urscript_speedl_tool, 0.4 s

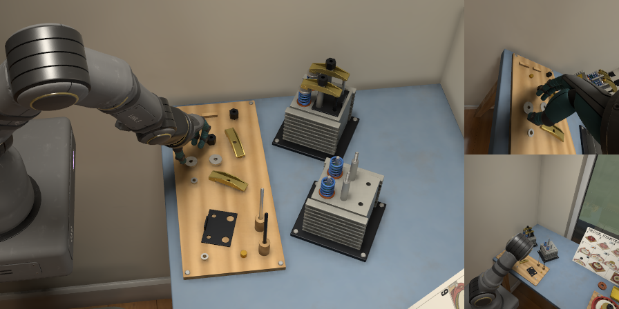R -77 1029 870, 0 100 0, 55 0 84, 36, tips 12 16 104, 20 64 105, 6 64 105. Base. Camera 1071, 0 77 64, 100 0 0

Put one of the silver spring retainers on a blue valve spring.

speedl(in_tool([0.001, -0.001, 0.052, 0.00, 0.00, 0.00]), a=5)
rq_move(141)
set_thumb([0.000, 0.000, 0.000])
set_index([0.000, 0.000, 0.000])
set_middle([0.000, 0.000, 0.000])
set_base([0.000, 0.000, 0.000])
